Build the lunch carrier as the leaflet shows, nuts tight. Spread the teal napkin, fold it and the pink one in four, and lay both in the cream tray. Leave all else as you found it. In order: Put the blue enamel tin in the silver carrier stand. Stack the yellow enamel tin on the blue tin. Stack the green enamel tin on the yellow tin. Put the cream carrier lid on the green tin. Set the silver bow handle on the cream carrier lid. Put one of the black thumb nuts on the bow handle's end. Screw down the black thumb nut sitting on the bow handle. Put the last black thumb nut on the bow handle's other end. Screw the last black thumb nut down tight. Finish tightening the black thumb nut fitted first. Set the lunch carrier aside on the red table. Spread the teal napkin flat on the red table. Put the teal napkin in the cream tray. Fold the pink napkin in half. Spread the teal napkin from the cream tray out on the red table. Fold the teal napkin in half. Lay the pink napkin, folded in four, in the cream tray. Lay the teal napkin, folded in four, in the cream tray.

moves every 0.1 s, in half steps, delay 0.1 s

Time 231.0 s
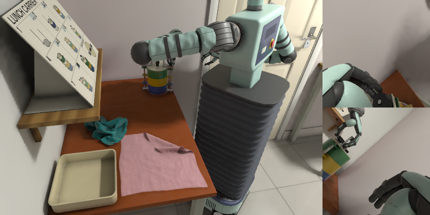C536 R567660593428570506431428506022t513522605i518556606m504556605e682636566 L512643553500600500528500404030t513482604i518440606m503439605e478592468

L502496498500512500500t500496500i500506500m500506500
L502496500500520500500t500501500i500501500m500506500
L502498500500532500500m500506500
L502498498500546500500t500495499i500505498m501501499
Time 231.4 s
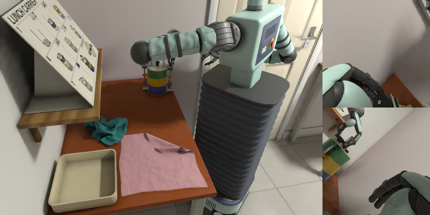C536 R567660593428570506431428506022t513522605i518556606m504556605e682635566 L512643553500600500519500402024t513480605i518444606m503444606e478591466

L501498496500562500500t500487497i500509497m501501498
L501498496500574500500t500486497i500509498
L501496496500578500500t500486497i499509498m500503499e497480506
L500496498500578500500t500486496i499510497m500505498
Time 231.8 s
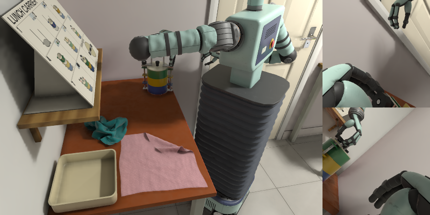C536 R567659593428570506431428506022t513522605i518556606m504556605e682636566 L512643552500600500468500405021t513478604i518445605m504444605e477585464

L500496498500578500500t501485496i499512497m500506498
L500496498502574500500i499512496
L500496498502560500500
L502496498500542500500
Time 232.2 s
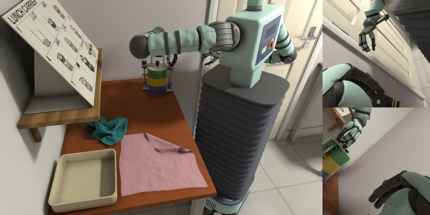C536 R567660593428570506431428506022t513522605i518556606m504556605e683636567 L512643552500600501423501436020t514478604i518445606m503445605e477586469

hold
L502496498500506502500
hold
Lt499485495
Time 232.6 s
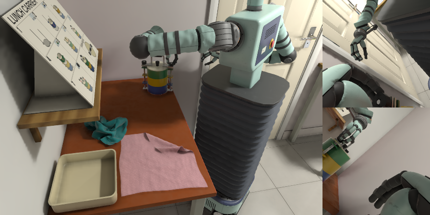C536 R567660593428570506431428506022t513522605i518556606m504556605e683636567 L512643552500600501415501447020t514478604i518446605m503445605e477587472

Lt499490497i500507498m500503499
L500496500500498500500t500498500i500502500m500501500
L500496500500492500500t500501500i500499500m500499500
L500496498500482500500t500501500i500499500m500498500
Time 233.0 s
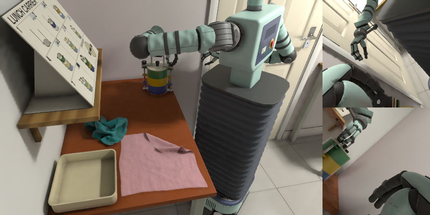C536 R567660593428570506431428506022t513522605i518556606m504556605e683636567 L512643552500600501416501446022t514479605i518445606m503445605e477587472

L500498498500470500500t500501500i500498500m500498500
L500498500500452500500t500502500i500498500m500497500
L502498500498434500500t500504500i499496500m500496500
L502498498500418500500t500503500
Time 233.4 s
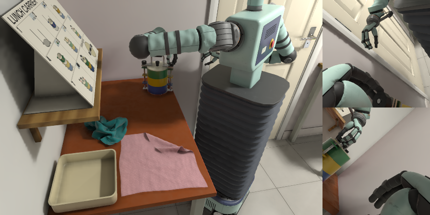C536 R567660593428570506431428506022t513522605i518556606m504556605e683636567 L512643552500600500435500424027t514481605i518442606m503442605e477585468

L502496498500410500500i499498499m500498500
L502496500500406500500i500498500
L501496504502408500500t499500500i500499500
L501496504502424500500
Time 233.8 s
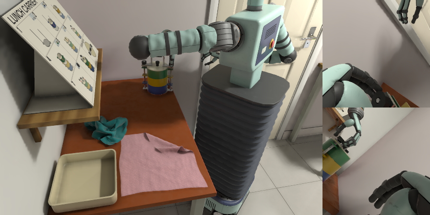C536 R567659593428570506431428506022t513522605i518556606m504556605e683636567 L512643552500600499497499400032t514483605i517439605m503439605e477585464

L500496502502450502500
L500496500500474502500
hold
L500498498500500500500
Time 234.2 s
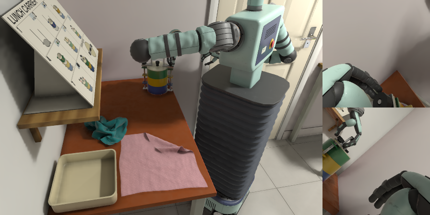C536 R567660593428570506431428506022t513522605i518556606m504556605e683636567 L512643553500600500529500404032t513483605i517439606m503439605e478589468

L502498498
hold
Lt500496500i500505500m500504500
L502496500500504500500t500495500i500506500m500505500
L504496499500508500500t500495500i500507500m500505500
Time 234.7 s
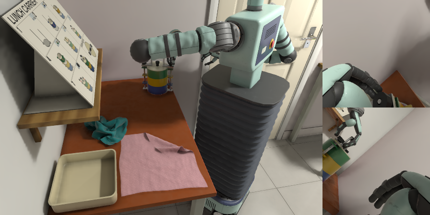C536 R567660593428570506431428506022t513522605i518556606m504556605e683636567 L512643552500600500529500404031t513482605i517439606m503439605e478590468

L502498498500512500500t499500500i500507500m500505500
L502498498500520500500i500502500m500505500
L502498498500532500500t500494498i500505498m500502499
L501498496500546500500t501487497i500508497m501502498
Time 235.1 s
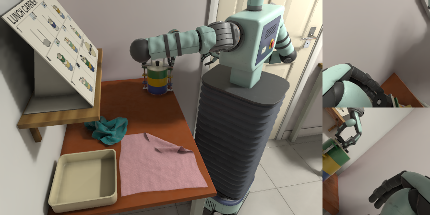C536 R567660593428570506431428506022t513522605i518556606m504556605e683636567 L512643553500600500519500402024t513481605i517444606m503445606e478589467

L503498496498562500500t502483495i500511496m501503498
L503498496500574500500t501485496
L503496496500578500500t502484496i500512496m500505498e496476502
L501496496500578500500
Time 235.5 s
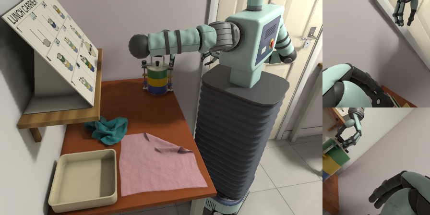C536 R567660593428570506431428506022t513522605i518556606m504556605e683636567 L512643552500600500475500403021t512478604i518444605m503444605e477583465

L502496498500578500500
L502496498502574500500
L502496498502560500500
L504496498500542500500
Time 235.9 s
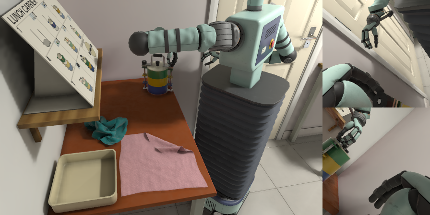C536 R567660593428570506431428506022t513522605i518556606m504556605e683636567 L512643552500600500426500432021t514478604i518444605m503445604e477583469

L504496498500520500500
hold
hold
L502496498500498500500t500489498i499508498m500502500
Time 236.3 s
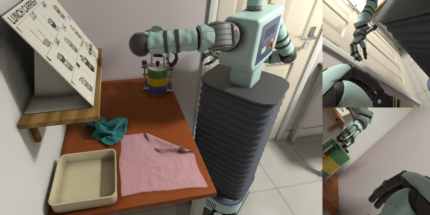C536 R567660593428570506431428506022t513522605i518556606m504556605e683636567 L512643552500600500415500447021t514478604i518445605m503446604e477585472

L501496496500494500500t500498500i500502500m500501500
L501496496500484500500t500501500i500499500m500499500
L502498498500474500500t500502500i500499500m500499500
L502498498500456500500t501502500i500498500m500498500
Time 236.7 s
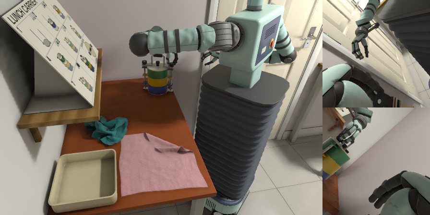C536 R567659593428570506431428506022t513522605i518556606m504556605e683636567 L513643552500600500418500442023t514480605i518443606m503445605e477584471

L502498498500438502500t501502500i500497500m500497500
L502496500500422502500t501503500i500497500m500497500
L504498499500410500500t500502500i500497500m500497500
L502498500500404500500t499501500
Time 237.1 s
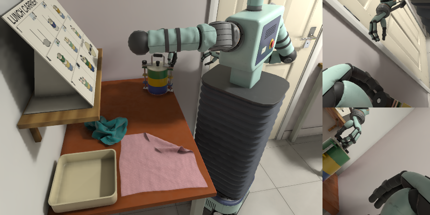C536 R567659593428570506431428506022t513522605i518556606m504556605e683636567 L512643551499600499451499413028t514482605i518441606m503442605e477580466

L501496504502406500500m500498500
L499494504504422499500
L498494502502444500500
L500496500500470502500t499499500
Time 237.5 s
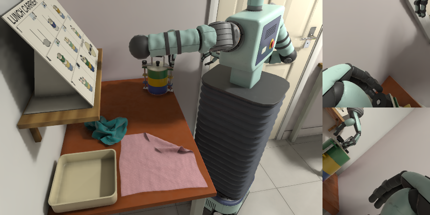C536 R567660593428570506431428506022t513522605i518556606m504556605e683636567 L513643552500600500515500401031t514483605i518439606m503440605e477586467

L502498500500490502500
hold
hold
hold
hold
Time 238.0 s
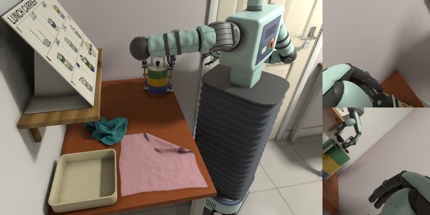C536 R567660593428570506431428506022t513522605i518556606m504556605e683636567 L513643552500600500529500404031t513482605i518439606m503439605e477587469

L502496498500502500500t500494500i500506500m501504501
L501496496500506500500
L501498496500512500500t500494500i500507500m500505500
L502498498500518500500t500500499i500507499m500506499
L500498498500530500500i500502499m500506499
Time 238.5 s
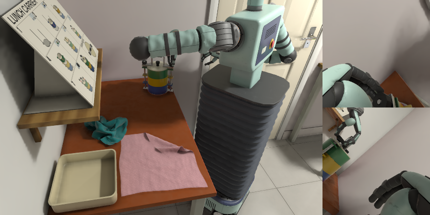C536 R567660593428570506431428506022t513522605i518556606m504556605e683636567 L513643552500600500524500403023t513479605i518444606m504443606e477587468

L500498498500540500500t500494498i499505498m500502499
L501498496500548500500t500486497i499507498m500502499
L503496496500554498500t500480495i499511497m500503498
L502496498500556498500t499486497i500509498m500503499
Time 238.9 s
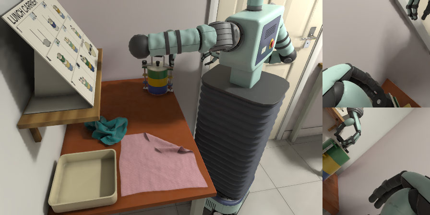C536 R567660593428570506431428506022t513522605i518556606m504556605e683636567 L513643552500600500495500400022t514479604i518445605m503445605e477583465

L502496498500554500500t498488497
L502496500500546502500i500510497
L502496500500534500500t498488497
L502496500500518500500t498486496i499511497m501504498
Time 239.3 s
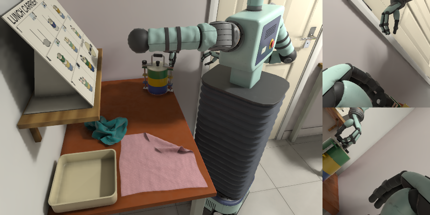C536 R567660593428570506431428506022t513522605i518556606m504556605e683636567 L513643551500600500458500409021t515478605i518445606m503445605e477578466

Lt498484495
Lt498482495i499512496m501505498
hold
Lt498487497i500509498m500504499
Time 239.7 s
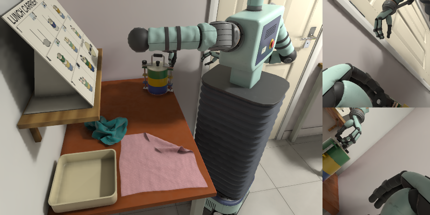C536 R567659593428570506431428506022t513522605i518556606m504556605e683636567 L513643551500600500451500413021t515478605i518445606m503445605e477578466

L502496498t499496499i500503499m500501499
Lt500501500i500499500m500499500
Lt500501500i500498500m500499500
Lt500502500i500498500m500498500
Lt500502500i500498500m500497500
Lt500505500i500494500m500494500
Lt499504500i500495500m500496500
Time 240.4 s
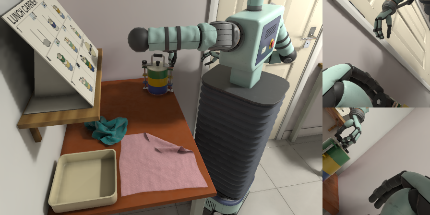C536 R567660593428570506431428506022t513522605i518556606m504556605e683636567 L513643551500600500451500413025t515480605i518442606m503443605e477578466

Lt498502500
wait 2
L502496500i500501500
hold
L502496498
